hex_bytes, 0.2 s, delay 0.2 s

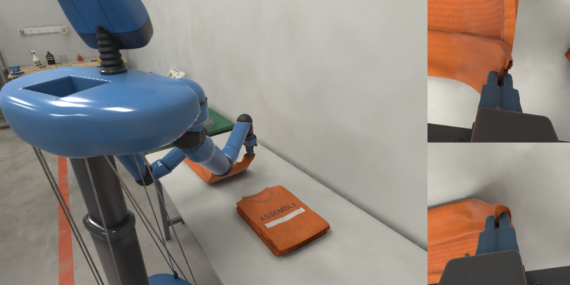R 167 746 1266, 17 97 16, 46 7 -89, 4. L -20 746 1155, 32 93 17, 46 0 -89, 4. Base. Camera 902, -2 46 89, 100 5 0

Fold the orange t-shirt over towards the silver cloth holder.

800800800800800800FFF800800800800800800FFF83985D7FF
